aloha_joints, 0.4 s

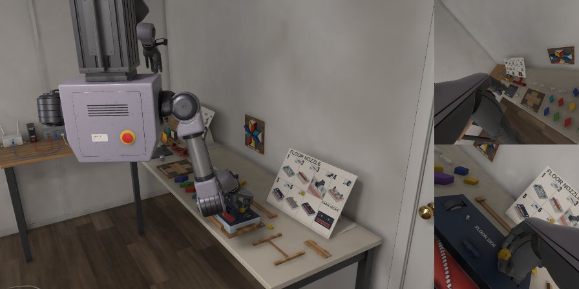R joints -15 13 93 -21 -56 62, 372 -427 65, 1 -1 -100, 67 -74 2, 21, tips 15 30 123, 22 66 124, 5 67 124, -11 40 64, -27 38 58. L joints 81 -21 66 164 111 -171, 643 -30 668, 0 0 -100, -100 0 0, 96, tips 15 12 123, 26 -105 124, 5 -106 125, -16 -106 122, -40 -102 103. Torso joints 785. Base. Camera -1198 -352 967, 94 2 -35, 1 -100 -2
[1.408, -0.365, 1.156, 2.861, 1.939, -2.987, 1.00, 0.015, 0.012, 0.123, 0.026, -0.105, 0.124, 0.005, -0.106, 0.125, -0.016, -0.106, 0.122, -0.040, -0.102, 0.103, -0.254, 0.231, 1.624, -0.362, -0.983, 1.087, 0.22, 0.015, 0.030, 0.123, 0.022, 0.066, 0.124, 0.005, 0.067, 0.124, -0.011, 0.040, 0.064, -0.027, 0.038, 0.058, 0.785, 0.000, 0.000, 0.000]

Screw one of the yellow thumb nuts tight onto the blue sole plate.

[1.408, -0.365, 1.156, 2.861, 1.938, -2.987, 1.00, 0.015, 0.012, 0.123, 0.026, -0.105, 0.124, 0.005, -0.106, 0.125, -0.016, -0.106, 0.122, -0.040, -0.102, 0.103, -0.224, 0.207, 1.601, -0.415, -1.052, 1.187, 0.04, 0.019, 0.063, 0.108, 0.021, 0.048, 0.119, 0.005, 0.049, 0.117, -0.011, 0.040, 0.059, -0.027, 0.038, 0.055, 0.785, 0.000, 0.000, 0.000]
